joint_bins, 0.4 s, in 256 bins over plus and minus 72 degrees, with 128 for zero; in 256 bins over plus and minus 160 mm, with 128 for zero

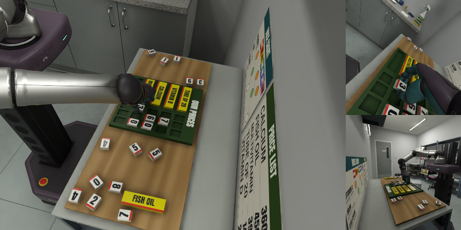R joints 68 85 72 103 -52 54 -73, 453 -21 44, 0 0 -100, 1 100 0, 21, tips 15 30 124, 24 65 125, 6 66 125, -10 43 56, -22 42 51. Torso joints 781. Base. Camera 642 -515 682, -8 61 -79, 97 22 7

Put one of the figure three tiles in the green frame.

128 127 129 129 129 129 129 17 128 128 128 128 128 128 128 128 128 128 128 128 128 128 128 128 128 128 128
